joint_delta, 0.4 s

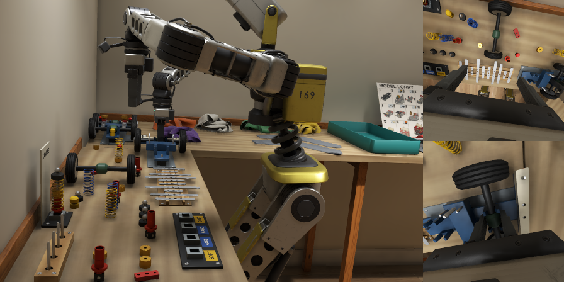R joints 99 59 -114 124 -96 74 -120, 353 -225 51, 0 0 -100, 9 -100 0, 30. L joints 103 36 -83 104 -76 101 -110, 411 122 235, 0 0 -100, 0 -100 0, 110. Torso joints 372. Base. Camera 291 1311 384, -8 -98 -21, -100 6 7

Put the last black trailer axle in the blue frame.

R507502505503509508498514 L502498501495501502497460 B500500500
